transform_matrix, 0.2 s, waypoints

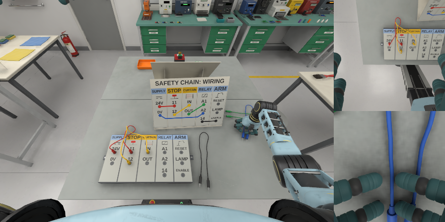R 492 -465 844, -1 0 -100, -46 -89 1, 12, tips 19 -14 109, 19 14 109, -19 14 109, -19 -14 109. L 469 271 1468, 0 0 -100, 0 -100 0, 112, tips 19 66 131, 19 -66 131, -19 -66 131, -19 66 131. Base. Head 0 53. Camera 128 -1 1523, 60 0 -80, 0 -100 0
right matrix: 0.889 -0.458 -0.006 0.492 -0.458 -0.889 -0.004 -0.465 -0.003 0.006 -1.000 0.844; gripper: 0.012; thumb: 0.019 -0.014 0.109; index: 0.019 0.014 0.109; middle: -0.019 0.014 0.109; ring: -0.019 -0.014 0.109
left matrix: 1.000 0.000 -0.002 0.469 0.000 -1.000 0.000 0.271 -0.002 0.000 -1.000 1.468; gripper: 0.112; thumb: 0.019 0.066 0.131; index: 0.019 -0.066 0.131; middle: -0.019 -0.066 0.131; ring: -0.019 0.066 0.131
base: 0.000 0.000 0.000
head: 0.001 0.919

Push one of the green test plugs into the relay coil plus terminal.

right matrix: 0.889 -0.458 -0.005 0.492 -0.458 -0.889 -0.004 -0.465 -0.002 0.006 -1.000 0.843; middle: -0.019 0.014 0.110
left matrix: 1.000 0.000 -0.002 0.469 0.000 -1.000 -0.001 0.270 -0.002 0.001 -1.000 1.468
